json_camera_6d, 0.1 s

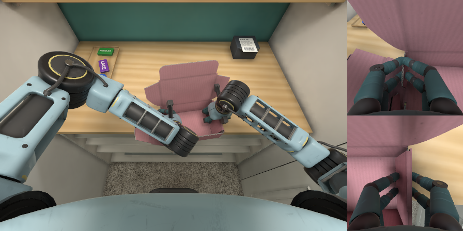R 169 4 632, 2 26 97, 99 -16 2, 17, tips 18 -18 130, 19 15 129, -19 14 130, -19 -22 130. L -46 -1 615, -33 -32 89, 94 -15 30, 0, tips 19 1 128, 19 -7 130, -19 -7 131, -19 6 130. Base. Head 0 60. Camera 585, 0 -50 -86
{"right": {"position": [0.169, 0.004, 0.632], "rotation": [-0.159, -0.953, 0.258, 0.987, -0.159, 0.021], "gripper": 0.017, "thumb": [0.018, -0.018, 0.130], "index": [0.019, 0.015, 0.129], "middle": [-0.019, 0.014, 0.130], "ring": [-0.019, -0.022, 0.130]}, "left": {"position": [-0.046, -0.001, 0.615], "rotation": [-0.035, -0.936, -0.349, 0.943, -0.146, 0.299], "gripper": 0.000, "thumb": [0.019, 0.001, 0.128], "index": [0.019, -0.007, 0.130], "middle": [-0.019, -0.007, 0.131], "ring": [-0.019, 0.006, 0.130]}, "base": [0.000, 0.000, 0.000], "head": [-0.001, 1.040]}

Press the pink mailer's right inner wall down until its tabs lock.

{"right": {"position": [0.171, 0.003, 0.630], "rotation": [-0.158, -0.954, 0.256, 0.973, -0.107, 0.202], "gripper": 0.001, "thumb": [0.018, -0.012, 0.127], "index": [0.019, 0.007, 0.126], "middle": [-0.019, -0.003, 0.123], "ring": [-0.019, -0.014, 0.128]}, "left": {"position": [-0.046, 0.002, 0.617], "rotation": [-0.038, -0.942, -0.333, 0.944, -0.143, 0.298], "gripper": 0.000, "thumb": [0.019, -0.013, 0.120], "index": [0.019, 0.019, 0.115], "middle": [-0.019, 0.020, 0.113], "ring": [-0.019, -0.018, 0.115]}, "base": [0.000, 0.000, 0.000], "head": [-0.001, 1.039]}
